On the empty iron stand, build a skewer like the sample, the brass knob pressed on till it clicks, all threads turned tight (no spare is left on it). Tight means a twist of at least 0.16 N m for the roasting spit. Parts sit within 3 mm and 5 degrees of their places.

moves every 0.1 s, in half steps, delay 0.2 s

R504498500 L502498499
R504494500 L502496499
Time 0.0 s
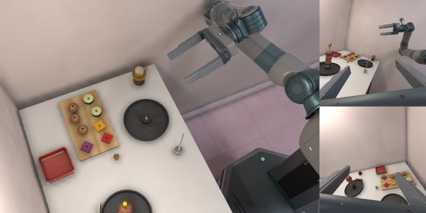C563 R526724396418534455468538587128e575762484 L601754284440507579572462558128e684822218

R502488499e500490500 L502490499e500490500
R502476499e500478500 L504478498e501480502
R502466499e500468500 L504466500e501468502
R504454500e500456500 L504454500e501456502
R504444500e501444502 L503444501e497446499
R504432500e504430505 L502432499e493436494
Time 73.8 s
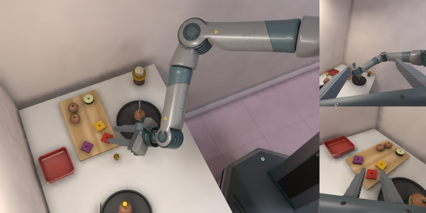C563 R473804374427562528536500593042e543725429 L601692284440507579572462558128e684759218

R460548517
R474550511
R487546506
R497532503
R500516500500500500497
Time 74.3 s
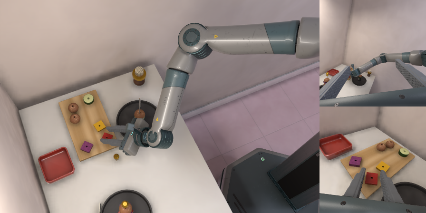C563 R465813377427562528536500593042e544728426 L601692284440507579572462558128e684759218

R503506501
R502502499500500500497
hold
R503500501500500500497
hold
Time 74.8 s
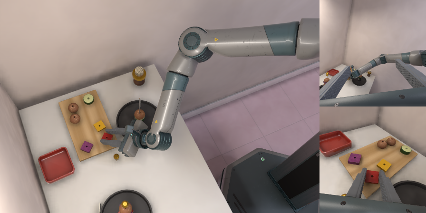C563 R465816377427562528536500593036e544730425 L601692284440507579572462558128e684759218

hold
hold
R503500501500500500497
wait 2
R503478501
R503454501
R505416502500498500500
R511392506500494500500e488440544
R521376513500490500500e493426564
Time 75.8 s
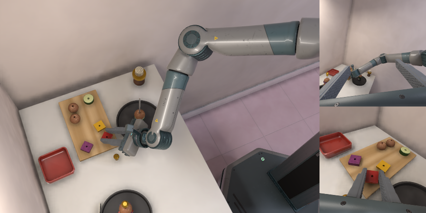C563 R465811377427562528536500593034e544727427 L601692284440507579572462558128e684759218

R532372519500484500500
R541372524500478500500
R547374528500476500500
R549376529500474500500
R555380531500474500500
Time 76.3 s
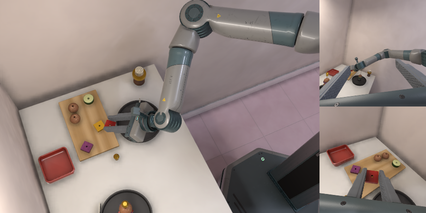C563 R471786381424562519525500597034e545712444 L601692284440507579572462558128e684759218

R567394539500476500500
R580412548500480500500
R589444555500486500500
R589470555
R578492549
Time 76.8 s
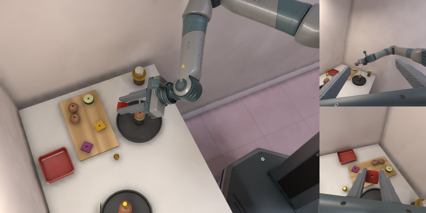C563 R484766389422563507509500600034e554701464 L601692284440507579572462558128e684759218

R560500537
R536502524
hold
hold
hold
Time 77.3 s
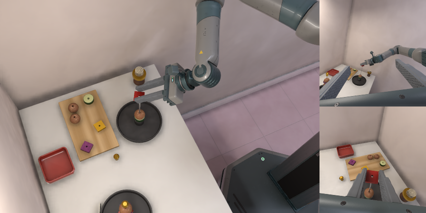C563 R496765396422563506508500600034e561699472 L601692284440507579572462558128e684759218

hold
R504506500
R504516498
R504528498
R502536499
R502552499
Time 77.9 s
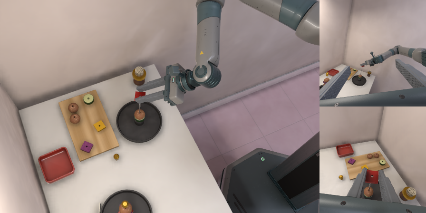C563 R496768396422563506508500600034e561700472 L601692284440507579572462558128e684759218

R502568499e488522481
R504586500
R504596500
R504596500
R503588501
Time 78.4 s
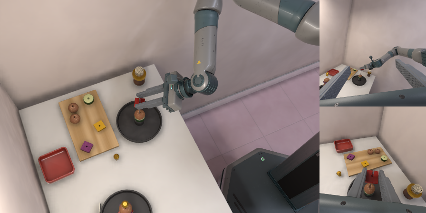C563 R496782396422563506508500600034e559705468 L601692284440507579572462558128e684759218

R504570500
R504550500
R504528498
R502514499500498500509
R502504499
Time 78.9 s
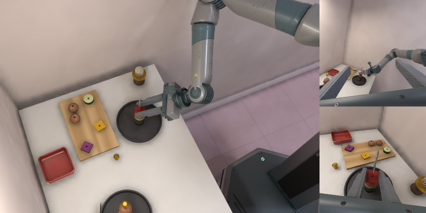C563 R496796396422563506508500600034e558711465 L601692284440508579572462558128e684759218

hold
hold
R503498501
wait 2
R522482499
R542466497
R569440494
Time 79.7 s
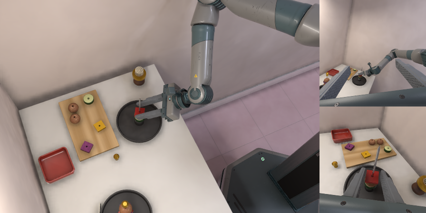C563 R496797396422563506507500600043e558711465 L601692284440507579572462558128e684759218

R579422492
R542408491501496502500
R485402491501492502500
R427404492499488503500
R395410493499486503500e505450517
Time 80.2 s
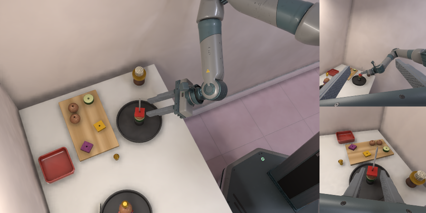C563 R506784395422562505506500600043e560706470 L601692284440507579572462558128e684759218

R382416494499486503500e500452511
R378416494500486504500
R378420494499486503500
R377426496500484504500
R371452503499484503500
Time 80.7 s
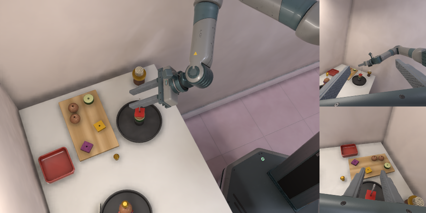C563 R485767393421561498497500600043e561697472 L601692284440507579572462558128e684759218

R371484514500484504503
R382530525499486503500
R401572534499488503500
R423604538501488502500
R438620542502490504500
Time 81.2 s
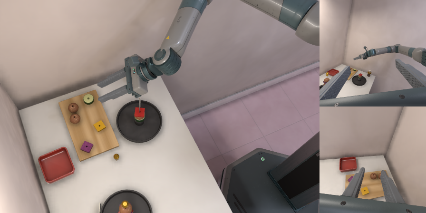C563 R459762395421560489487500599046e558697470 L601692284440507579572462558128e684759218

R446626543502490504500
R451630543501492502500
R452626540501492502500
R456620539500494500500
R464600533500494500500
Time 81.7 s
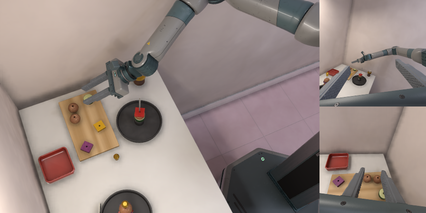C563 R445786404421559484480500598046e555707463 L601692284440508579572462558128e684759218

R476576525
R489546516
hold
R503506501
hold
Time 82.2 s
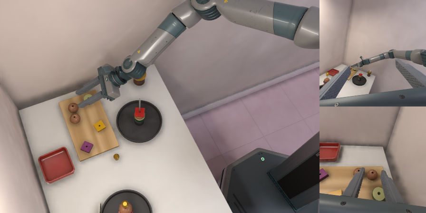C563 R438803410422559481476500597046e553716457 L601692284440508579572462558128e684759218

hold
hold
R492480491501506502500
R480462478501512502500
R465434459500522500500e463470455
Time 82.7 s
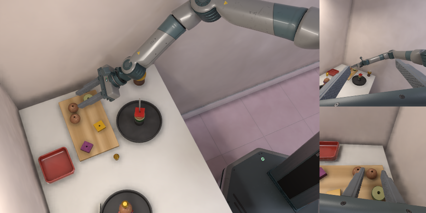C563 R438804410421559481477500597046e553716457 L601692284440507579572462558128e684759218

R456420449500532500500e454466439
R458422444500540500500
R468436446500544500500
R485462454500546500500
R499486463500548500500
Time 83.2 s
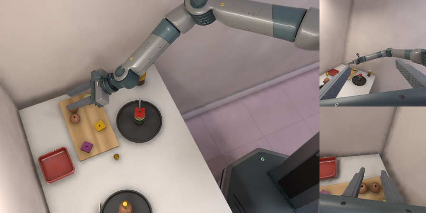C563 R430791400419559498498500600046e546711446 L601692284440507579572462558128e684759218

R517512473500548500500
R528530479500548500500
R537544484500548500500
R541550484501548502500
R543552488501548502500
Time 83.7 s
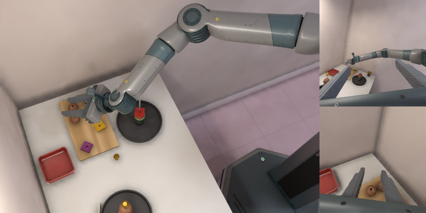C563 R431792395422559522528500596046e541714434 L601692284440507579572462558128e684759218

R541550489503544501500
R535540491502538499500
R529530492500528500500
hold
R511508500500508500500
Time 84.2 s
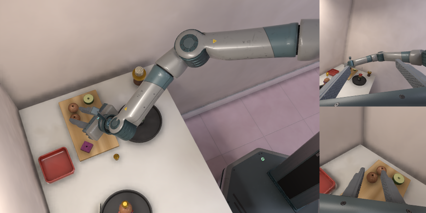C563 R439802392433559546557500582046e540725414 L601692284440507579572462558128e684759218

hold
hold
hold
hold
R487510510
R470524522
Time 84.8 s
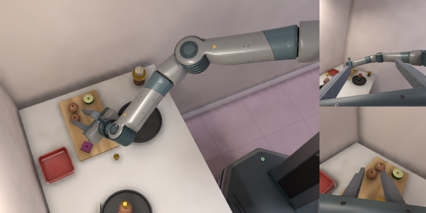C563 R440804392435559548560500580046e540726412 L601692284440507579572462558128e684759218

R462540529
R465548526
R477548518
R490542511
R500530504
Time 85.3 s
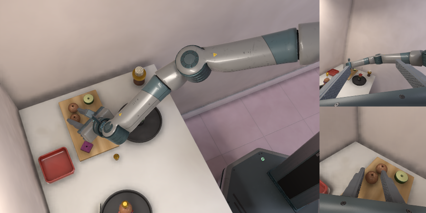C563 R434812396435559548560500580046e541731403 L601692284440507579572462558128e684759218

R503514501500500500497
R503504501
R503500501500500500500
R503500501500500500497
hold
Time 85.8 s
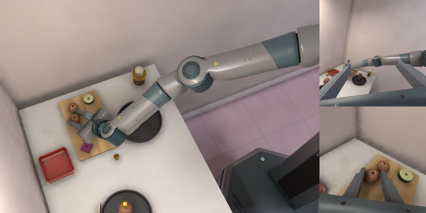C563 R433816397435559548560500580043e543734399 L601692284440507579572462558128e684759218

R504498500500500500497
hold
hold
hold
R503498501500500500497
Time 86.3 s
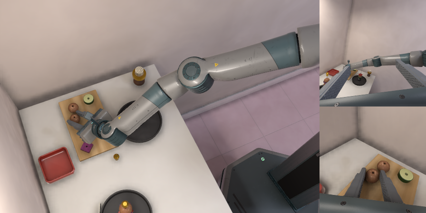C563 R433816397435559549560500580040e543734398 L601692284440507579572462558128e684759218

hold
hold
hold
R504476500
R505450502498498501500
R512418503498496501500e477444584
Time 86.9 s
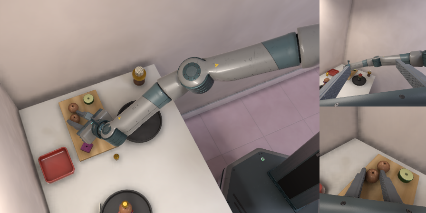C563 R433816397435559549560499580039e543734398 L601692284440507579572462558128e684759218

R523398503498492501500
R542394502500486500500
R561400500500478500500
R578406499500472500500
R593408499500468500500
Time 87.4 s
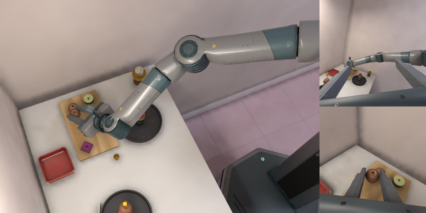C563 R437800397433559545555500583039e540721421 L601692284440507579572462558128e684759218

R604406499502464499500
R608404499502462499500
R613402499500460500500
R615404499500460500500
R617410498500462500500
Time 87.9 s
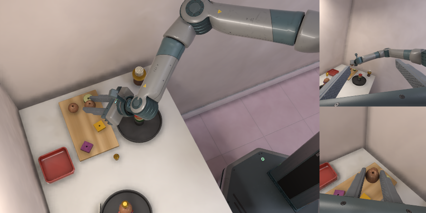C563 R455782396424559528534500594039e546709449 L601692284440507580572462558128e684759218

R623422497500466500500
R628440499500472500500
R629464501500482500500
R619482503502488499500e532486539
R599498503e518492523
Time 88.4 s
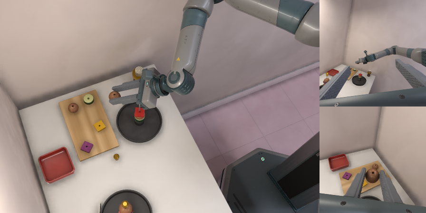C563 R479766396419558509511500599039e558700469 L601692284440507580572462558128e684759218

R573502503
R544504501
hold
R509500501
R504498500
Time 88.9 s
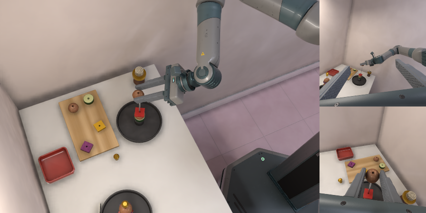C563 R496765396419559506507500600039e561699472 L601692284440507579572462558128e684759218

hold
hold
R504504498
R504512498
R504522498
R502528499
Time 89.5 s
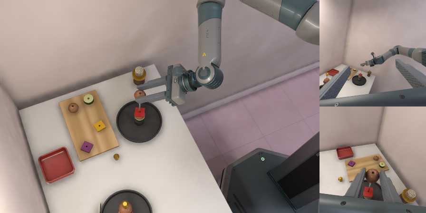C563 R496766396419559506507500600039e561699472 L601692284440507579572462558128e684759218

R503542501
R503556501
R504574500
R502588499
R504592498
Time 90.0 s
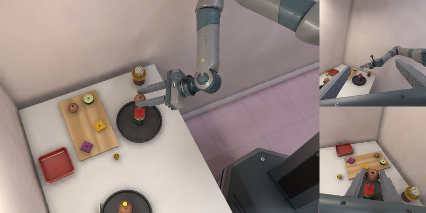C563 R496776396419559506507500600039e560703470 L601692284440507579572462558128e684759218

R504586500
R504570500
R504552500
R503532501e492512486
R503516501500500500509
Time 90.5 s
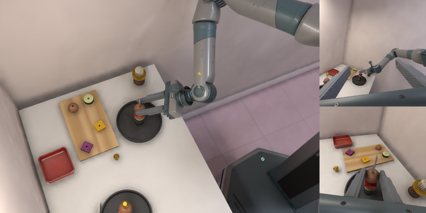C563 R496792396419559506507500600039e558711466 L601692284440508579572462558128e684759218

R502506499
hold
hold
hold
R522484499
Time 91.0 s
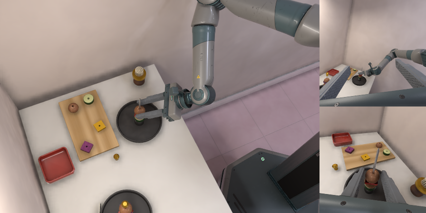C563 R496795396419559506507500600048e557711464 L601692284440507579572462558128e684759218

R540470496
R564446486500502500500
R570432470500504500500
R541430439500508500500
R500440413500512500500
R454462398500516500500
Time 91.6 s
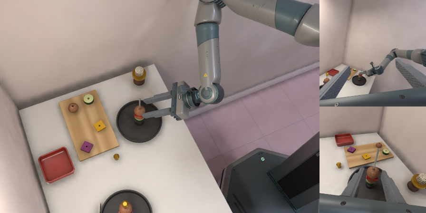C563 R505787393419559507508500600048e557711464 L601692284440507579572462558128e684759218

R426484399500518500497e436524382
R405510417500518500500e446522390
R395532438500516500500
R390550456500516500500
R387560466497516499497
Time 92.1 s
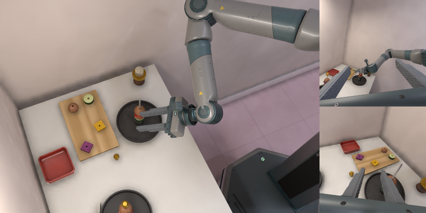C563 R494782375421559516519500598045e545715443 L601692284440507579572462558128e684759218

R385564471497516499500
R384566474498516501500
R389564474500514500500
R396560475500514500500
R415548480500510500500
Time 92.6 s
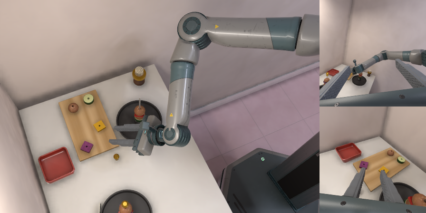C563 R470795368424560525531500595042e541722425 L601692284440508579572462558128e684759218

R438536487498508501500
R465520493
hold
hold
hold
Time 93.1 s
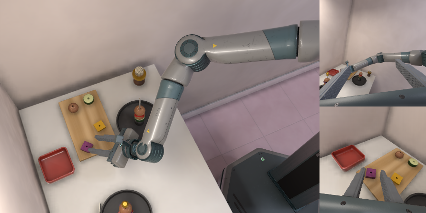C563 R456803364426560530538500593042e541727414 L601692284440507579572462558128e684759218

hold
hold
R482512510
R464526518
R455542522
R458548518
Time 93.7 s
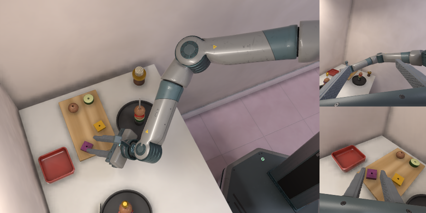C563 R454804365426560530537500593042e541728412 L601692284440507579572462558128e684759218

R472550512e504520459
R485546506e506520463
R497530503e503516472
R501516502500500500497
R503506501
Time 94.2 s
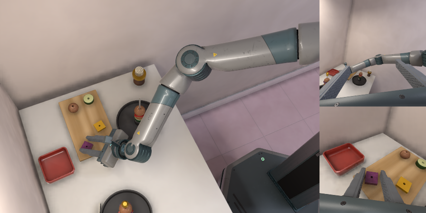C563 R447814368426560530537500593042e542731406 L601692284440507579572462558128e684759218

R503502501500500500497
hold
R503498501500500500497
hold
R503498501500500500497
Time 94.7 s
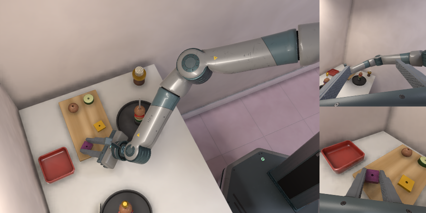C563 R447816368426560530537500593035e542732405 L601692284440507579572462558128e684759218

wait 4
R503476501
R503450501
R509416505500498500500
R521394513500496500500
R541384524500490500500
R558384534500484500500
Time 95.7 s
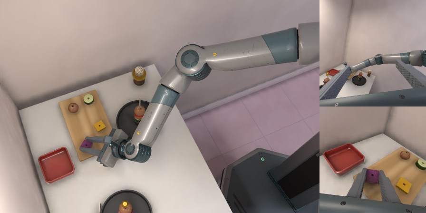C563 R447808368426560530537500593035e540727412 L601692284440507579572462558128e684759218

R573392543500480500500
R580396548500478500500
R585400551500478500500
R585400551500478500500
R589402549500478500500e537436612
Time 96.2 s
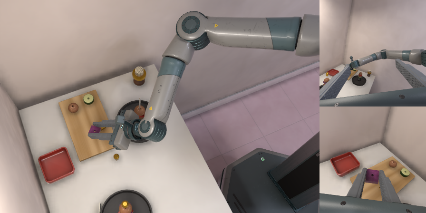C563 R459787375423560521526500597035e542714437 L601692284440507580572462558128e684759218

R591408550500480500500
R598420556500482500500
R604438560500484500500
R603460562
R597480558500494500500
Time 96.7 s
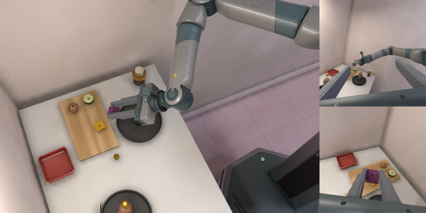C563 R477768385421560509512500599035e552702460 L601692284440507580572462558128e685759219

R582496550
R564504538502498499500
R540504522
hold
hold
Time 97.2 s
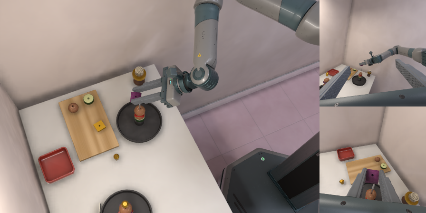C563 R494765395420560506507500600035e561699472 L601692284440507579572462558128e684759219

hold
hold
hold
R504506500
R504516500
R504528500
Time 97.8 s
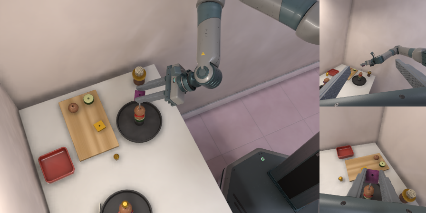C563 R496766396420560506507500600035e561699472 L601692284440507579572462558128e684759219

R503536501
R502552499
R504570500
R502580499e486530478
R504580500
